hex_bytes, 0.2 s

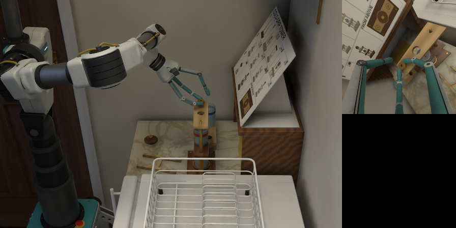R 76 856 1397, 71 70 -1, -70 71 -2, 32, tips 0 -28 199, 17 10 201, -15 11 200. Base. Camera 1134, -2 55 84, 100 4 0

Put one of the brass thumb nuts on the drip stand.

800800800800800800D1D8008008008FC84082C71184382D800800800
